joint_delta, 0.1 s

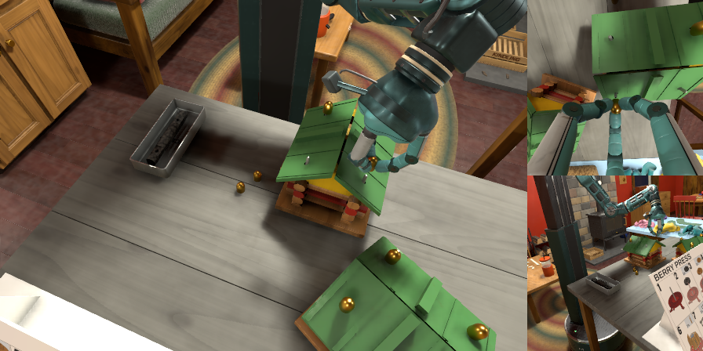R joints -17 25 89 -40 -102 -114, 527 60 180, 0 0 -100, -46 89 0, 10, tips 0 -12 151, 13 8 151, -11 6 151. Torso joints 790. Base. Camera 818 -150 590, -56 8 -82, 10 99 2

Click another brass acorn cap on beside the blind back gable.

R502501485505506504534t500536472i458476456m542476455 B500500500
